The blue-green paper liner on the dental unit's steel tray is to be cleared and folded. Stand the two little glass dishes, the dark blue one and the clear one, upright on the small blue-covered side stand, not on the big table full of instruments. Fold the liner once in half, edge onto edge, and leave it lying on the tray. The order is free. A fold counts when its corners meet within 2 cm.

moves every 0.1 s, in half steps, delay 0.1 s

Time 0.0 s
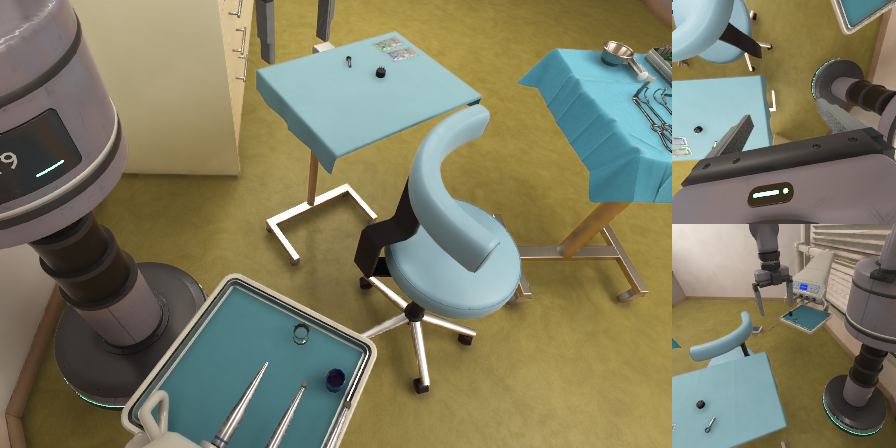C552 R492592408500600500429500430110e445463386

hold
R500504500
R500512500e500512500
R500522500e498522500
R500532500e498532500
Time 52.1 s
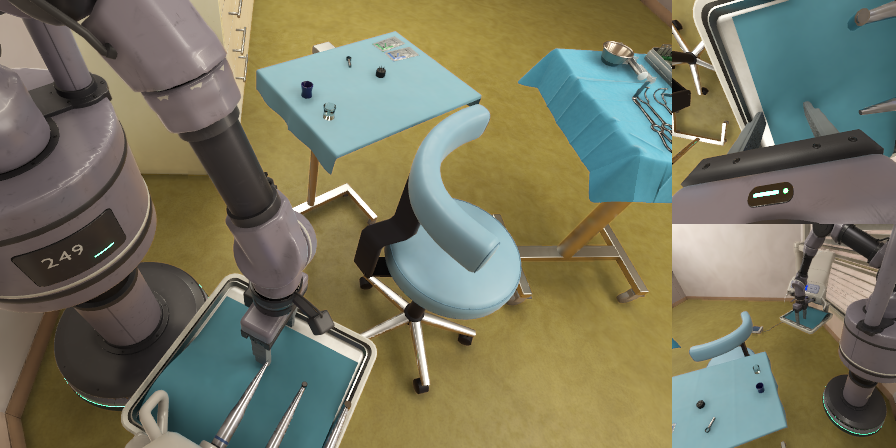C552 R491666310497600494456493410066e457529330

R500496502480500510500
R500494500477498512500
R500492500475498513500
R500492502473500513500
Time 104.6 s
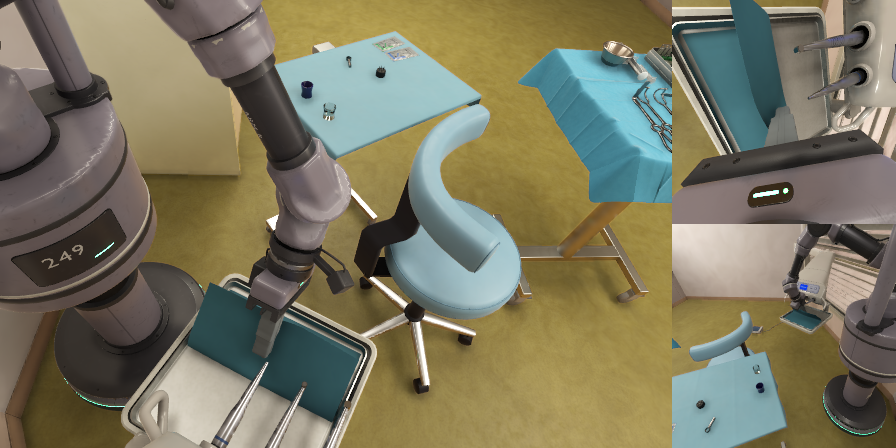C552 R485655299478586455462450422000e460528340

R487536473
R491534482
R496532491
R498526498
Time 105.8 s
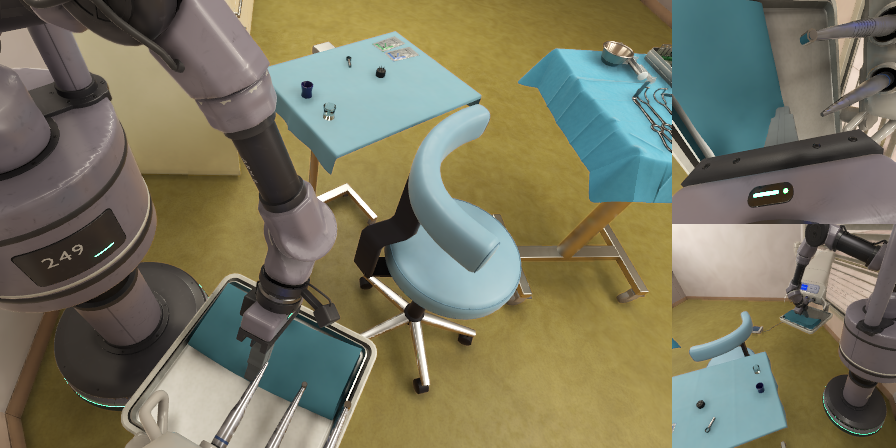C552 R483665295478586455462450422000e463536336

hold
R500488500
R495474503
R467476514
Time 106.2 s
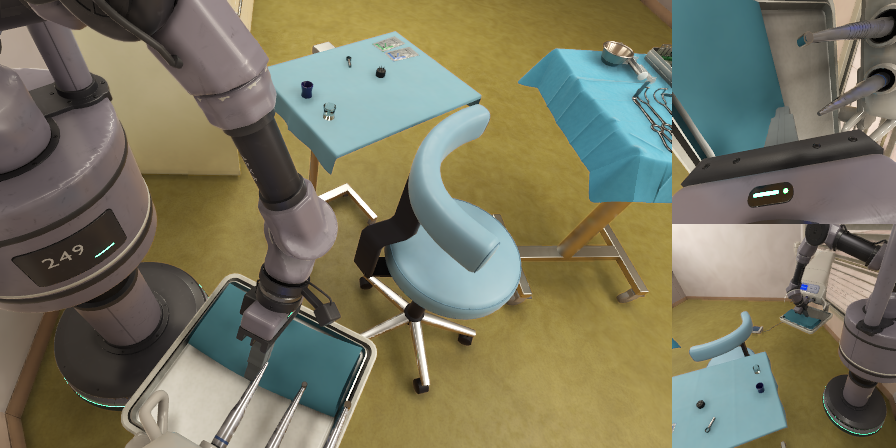C552 R483663295478586455462450422000e462533337

R444490524
R460514517
R487532506
R498526500
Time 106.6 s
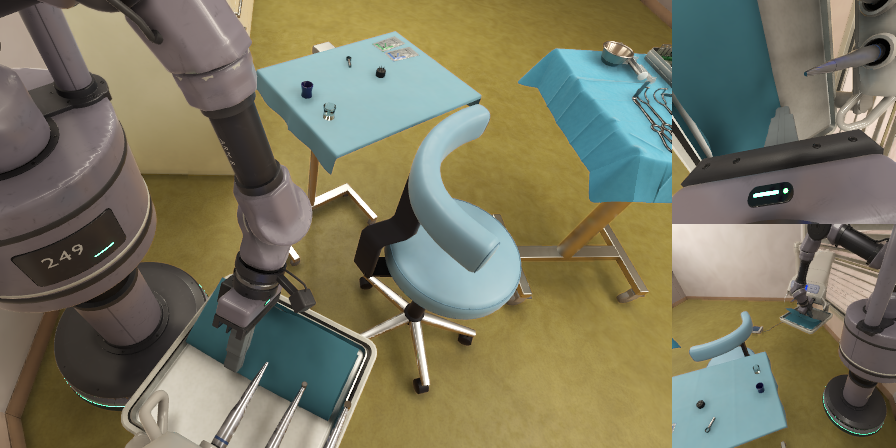C552 R475665298478586455462450422000e462532337

R500506500
R500488500
R496476501
R469476514
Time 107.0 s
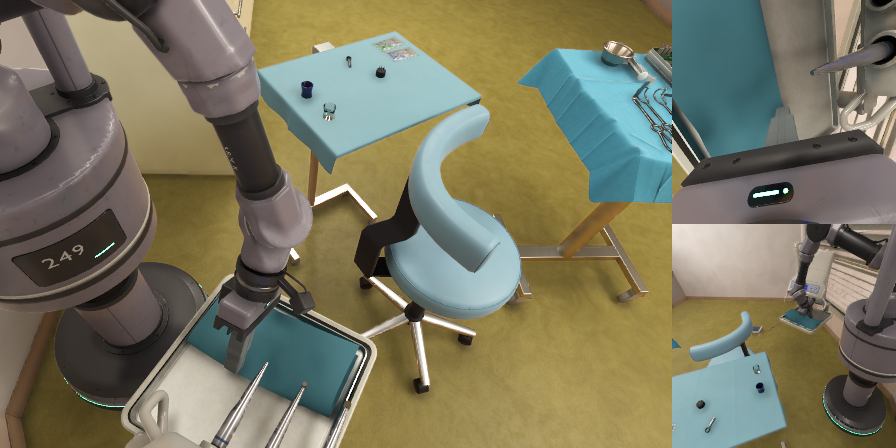C552 R475663298478586455462450422000e461530338

R444490526
R460514519
R487532506
R498526500
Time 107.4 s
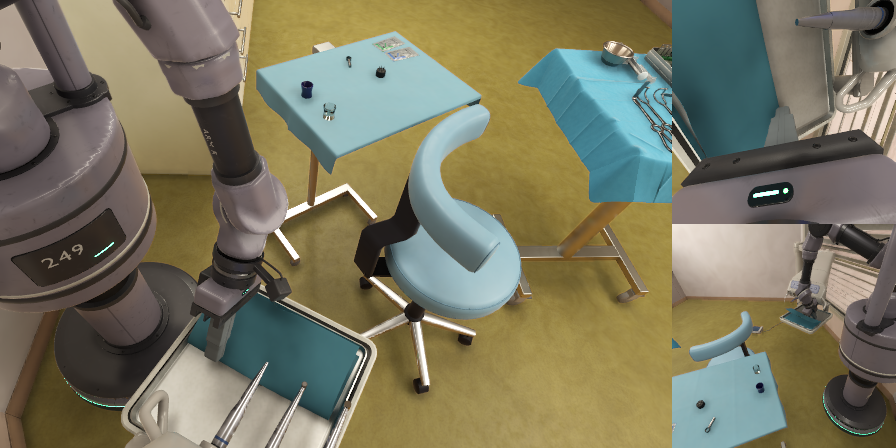C552 R467665302478586455462450422000e461529339

R498506500
R500488500
R496474501
R469476514
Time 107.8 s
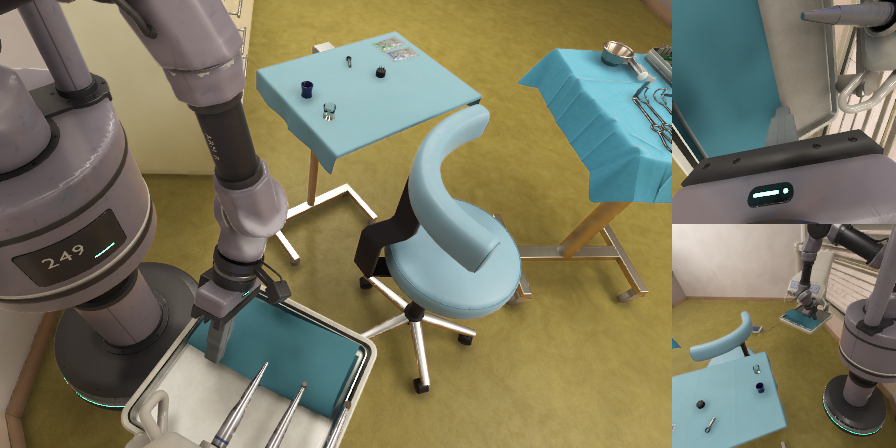C552 R466663302478586455462450422000e459527339

R448490524
R464516517
R487532506
R498524500
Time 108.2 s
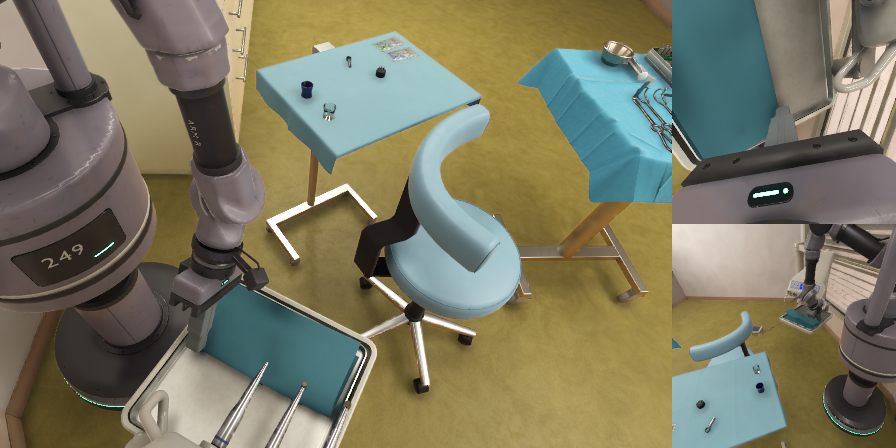C552 R459665305478586455462450422000e460527340

R500508500
hold
hold
hold
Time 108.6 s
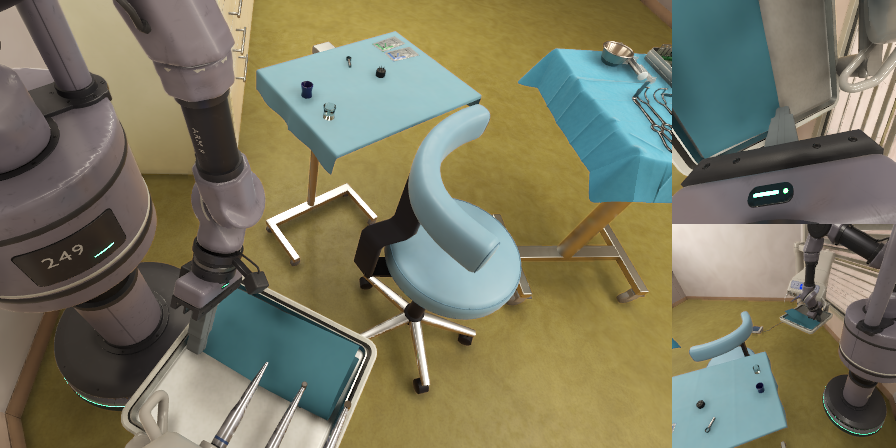C552 R459665306478586455462450422000e460528340

hold
hold
hold
hold
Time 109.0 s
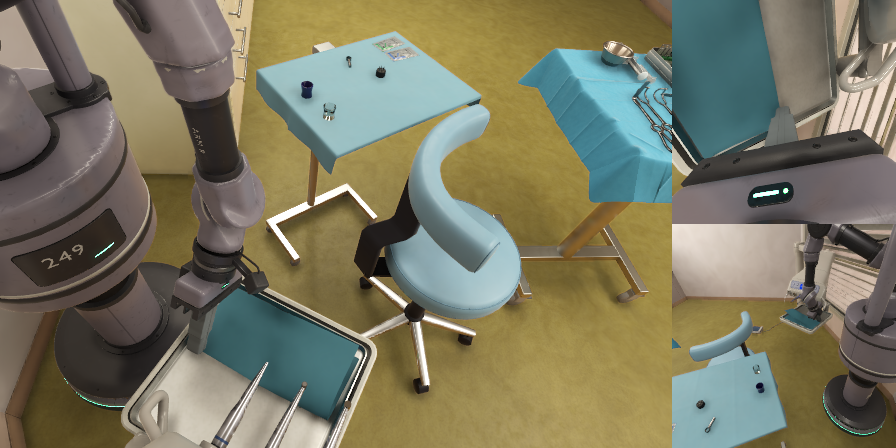C552 R459665306478586455462450422000e460528340

hold
hold
hold
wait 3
R500486500500500500500
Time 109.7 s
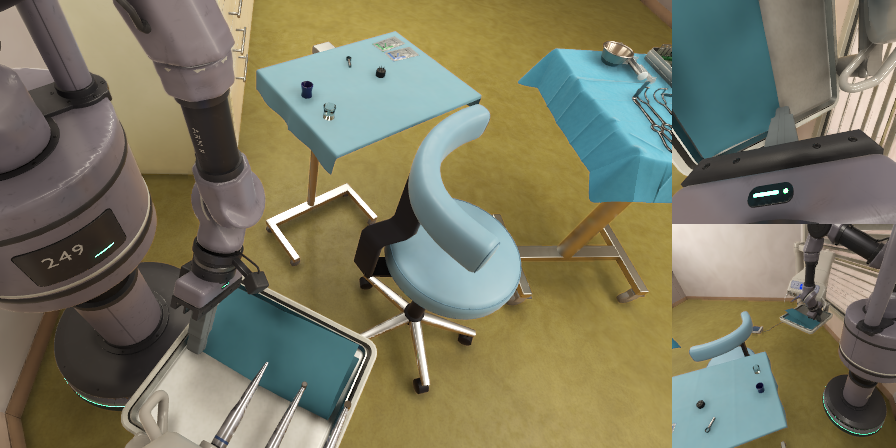C552 R459665306478586455462450422000e460528340

R507470497496500501500
R532466484489500506500
R561474471484500511500
R578484465480500510500
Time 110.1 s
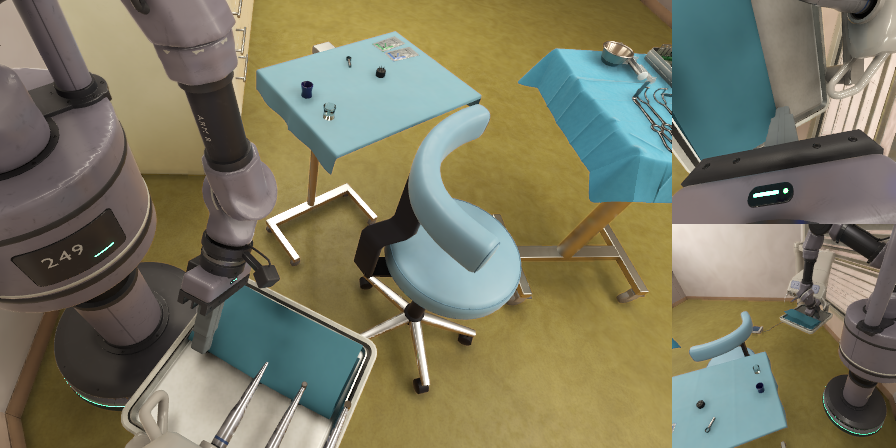C552 R466659302475582448464443426000e460527343

R583490461480500510500
R583498459482500509500
R583504459485498505500
R567512468
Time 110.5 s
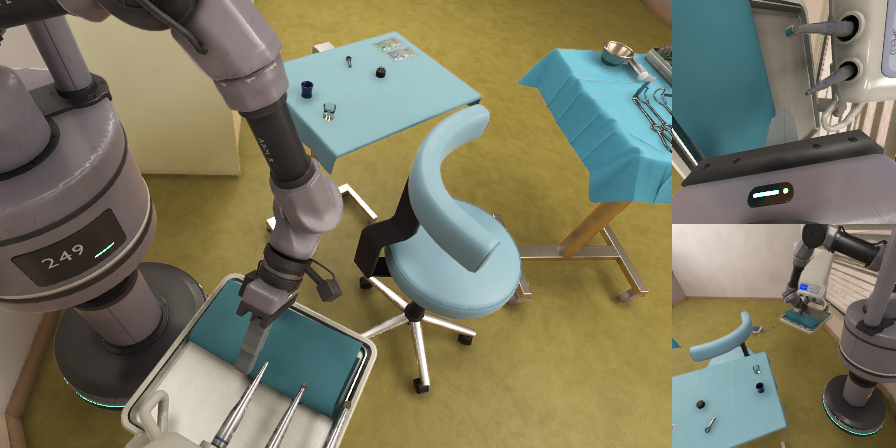C552 R484658294469573439468431435000e466539343

R547520479
R525530489
R509538496
R502526498
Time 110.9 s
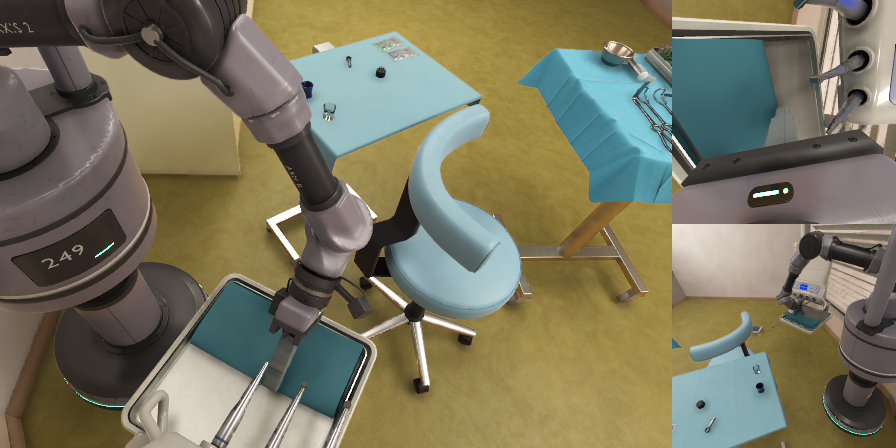C552 R491664291469572438469430435000e469548342

R500508500
R500504500500500500500
hold
hold
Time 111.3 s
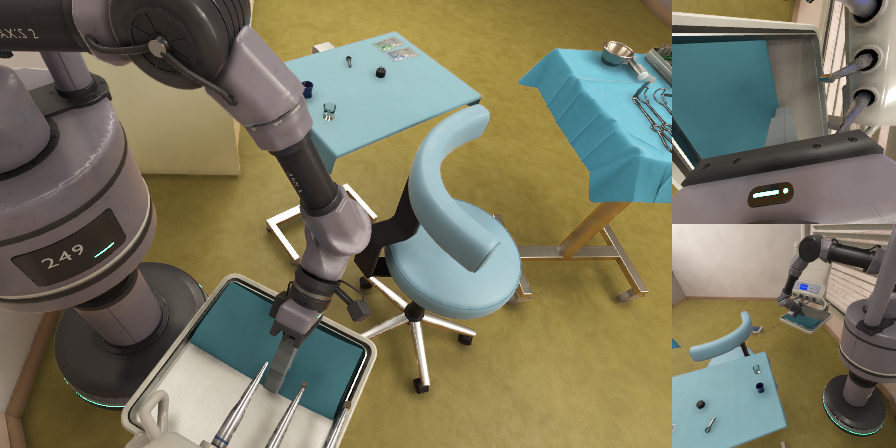C552 R491665291469571437469430436000e469549342

hold
hold
hold
R500488500505500497500
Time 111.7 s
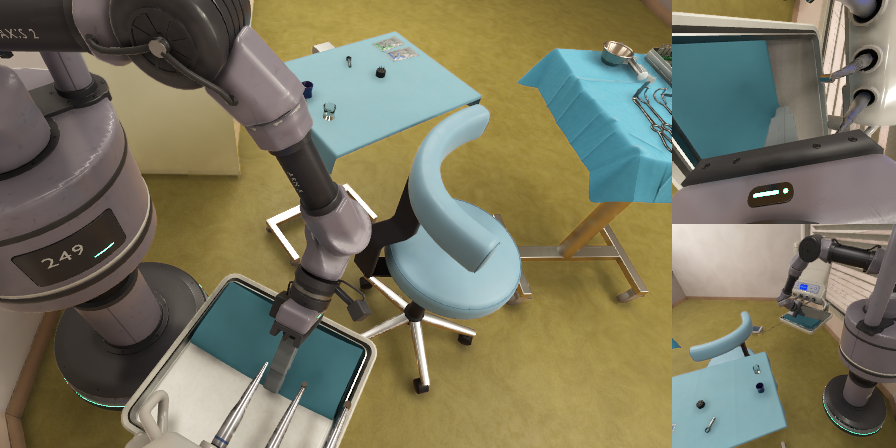C552 R491665291469571437469430436000e469549342

R505476497507500495500
R527478487
R549490481502500500500
R538514485
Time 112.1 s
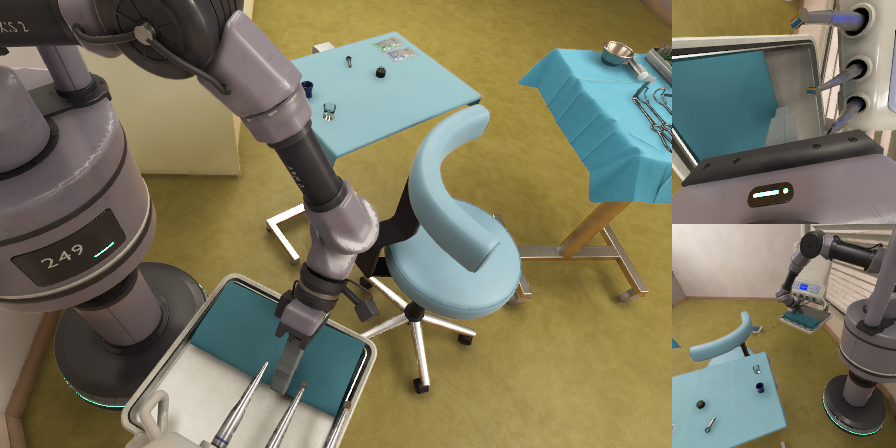C552 R497661289470574440468433433000e469548341

R513532494
R500524500
R500506500
R500488500
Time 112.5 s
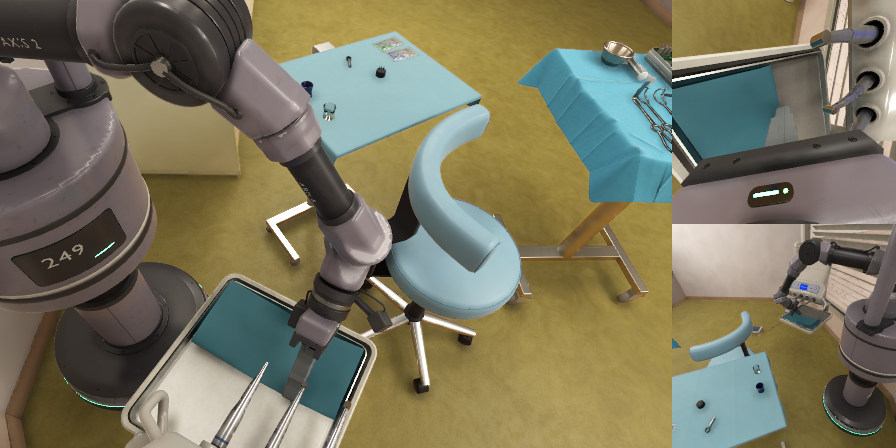C552 R498665288470574439468433434000e470552340

R505474497
R527476487
R547490477
R536516483
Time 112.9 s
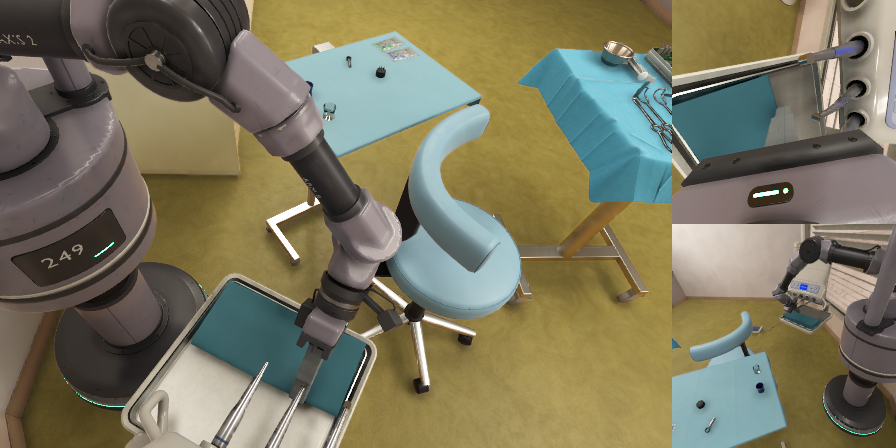C552 R504661285470574440468433433000e470553339

R511532494
R500524498
R500506500
R500488500
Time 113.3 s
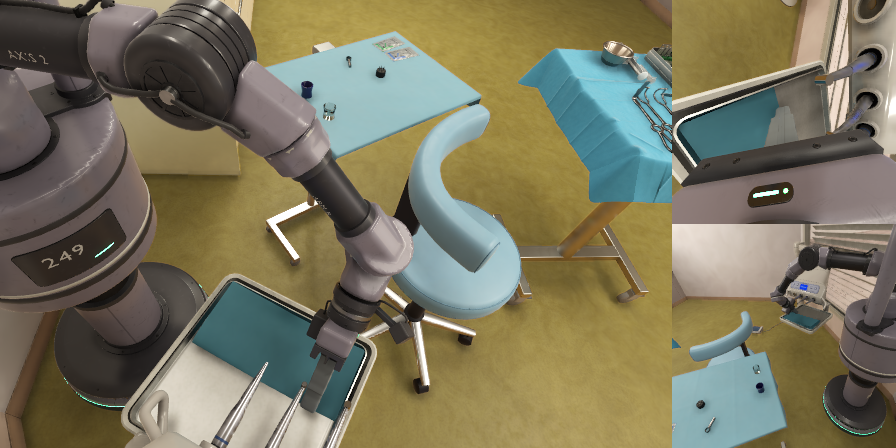C552 R505665284470574440468433434000e471558339

R505474497
R525476489
R541492480
R530516483
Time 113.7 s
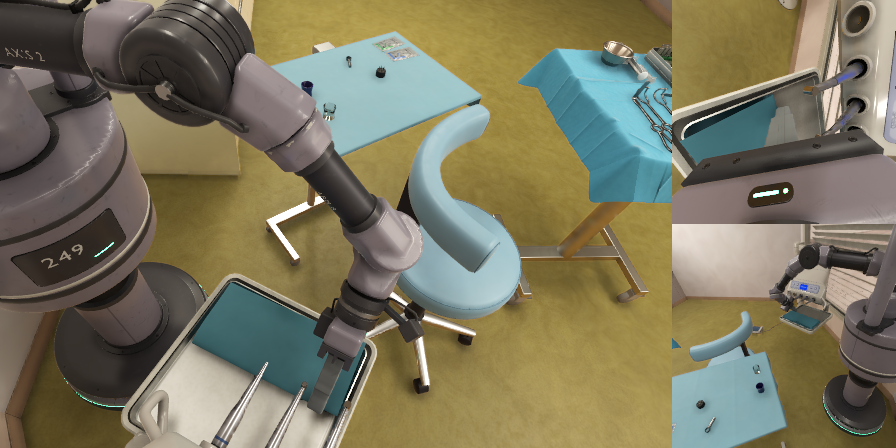C552 R510661282470574440468433433000e471560338

R509532494
R502524500
R502506502
R502484502
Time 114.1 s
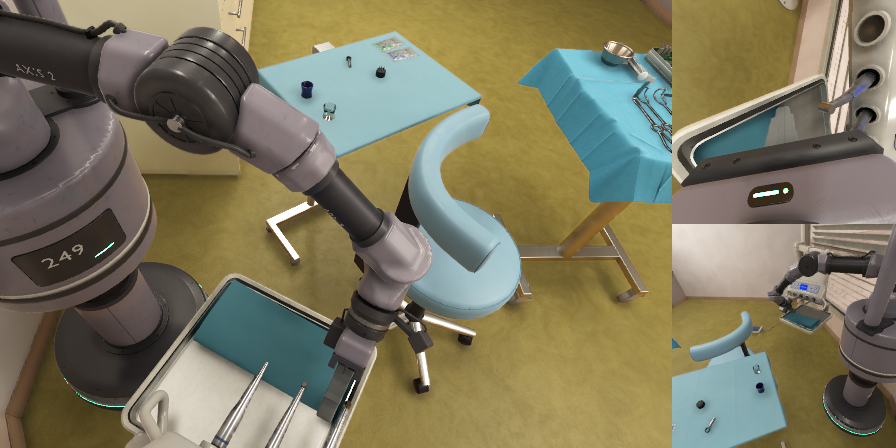C552 R512665281470574440468433434000e471566338

R502464509
R494446531504500499500
R487438555509500496500
R478440571511500494500
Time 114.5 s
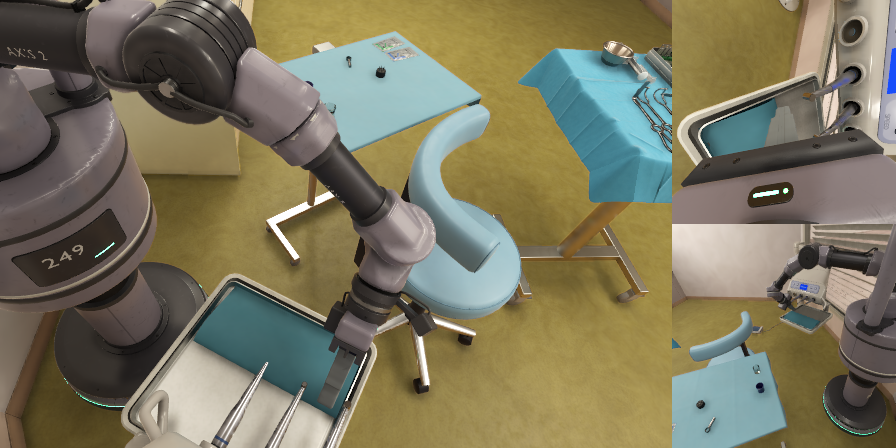C552 R511654288472576442467435431000e470551341

R468446579515500495500
R457452581518502493500
R450458578518502493500
R448468569518502493500
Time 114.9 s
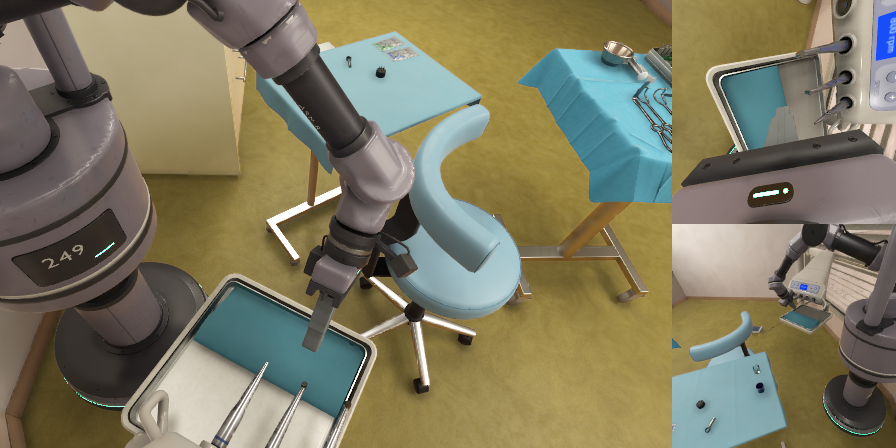C552 R502643305478584450463446424000e462529348

R450478557517502495500
R467488532511502498500
hold
R500502502
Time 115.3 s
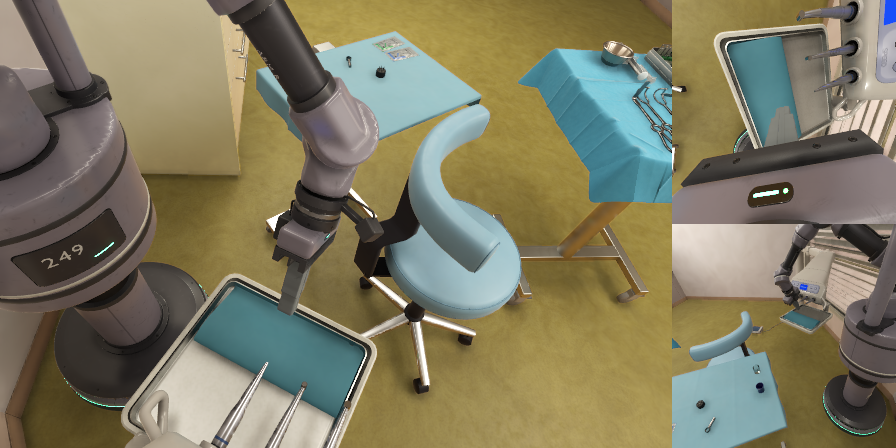C552 R495640313480588457461452421000e457520349

hold
R500496502502500500540
R498474500502500500540
R495454497500500500540
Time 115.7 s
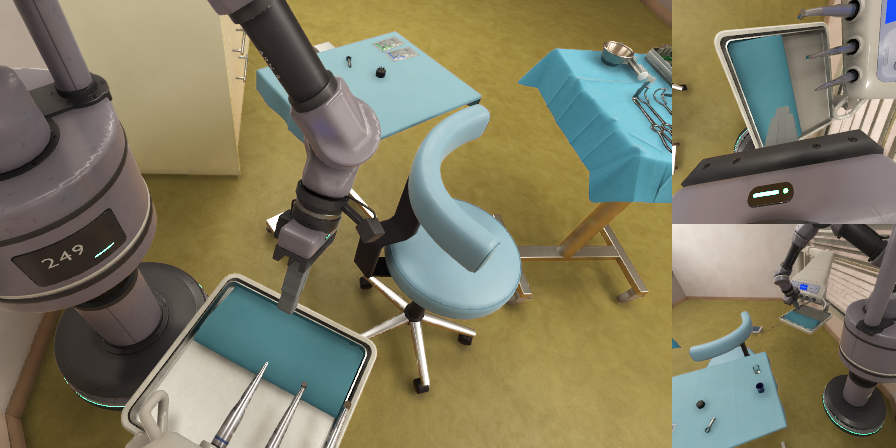C552 R495638313480588458461453421000e456518349

R492446498500500500540
R494448501500500500540
R500460510500500502540
R504476519500500502540
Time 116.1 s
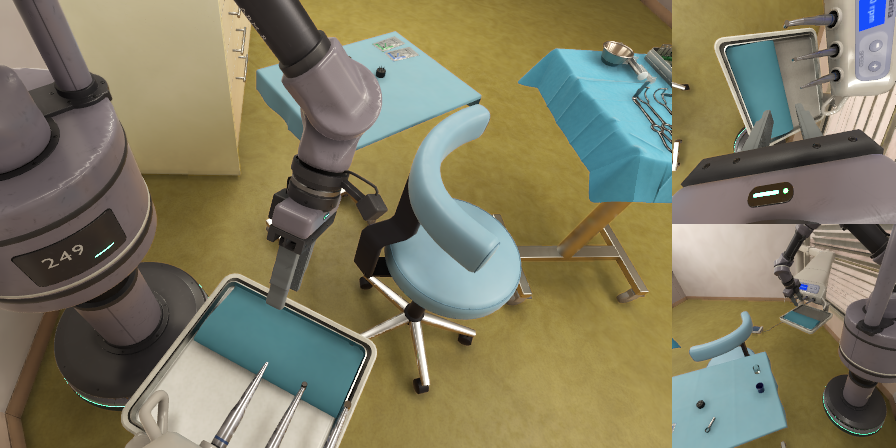C552 R494627314480588458462453420060e450512350

R506490513500502502530
hold
R500500500500500500500
hold
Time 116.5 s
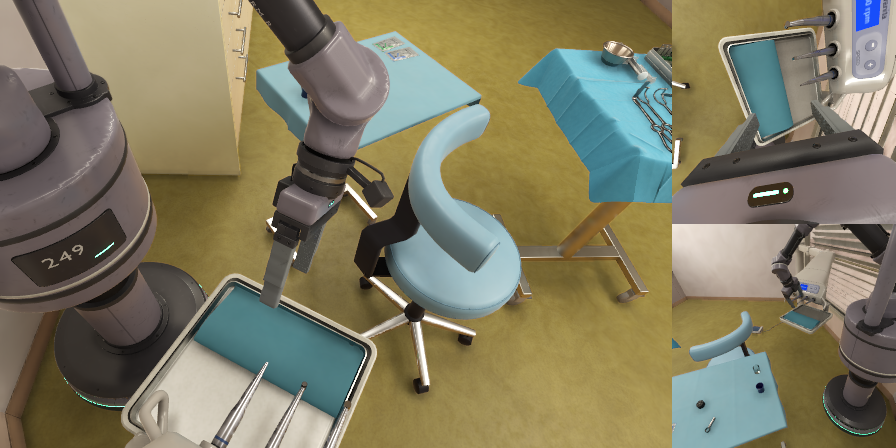C552 R494626315479588458461453421090e450512351

hold
hold
hold
hold
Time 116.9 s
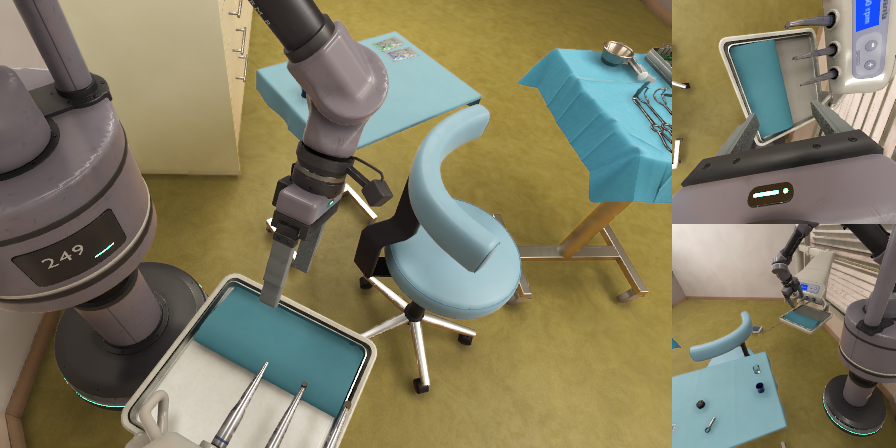C552 R494626316479588458462453421090e450512352

hold
hold
hold
hold
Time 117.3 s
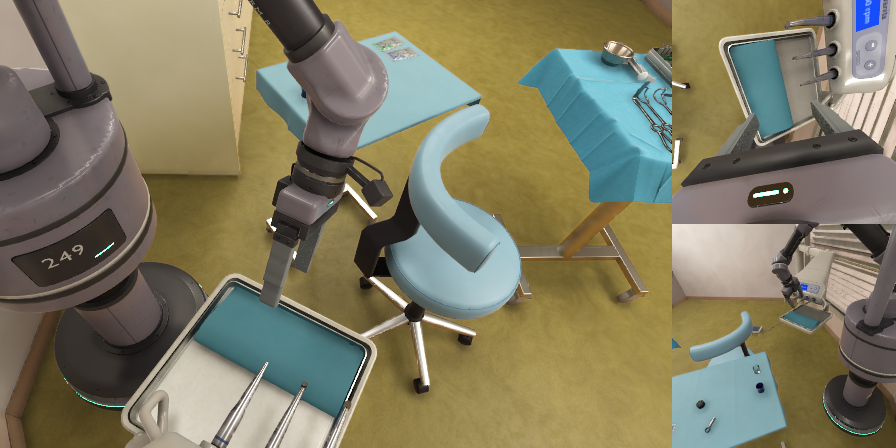C552 R494626316479588458462453421090e450512351

done
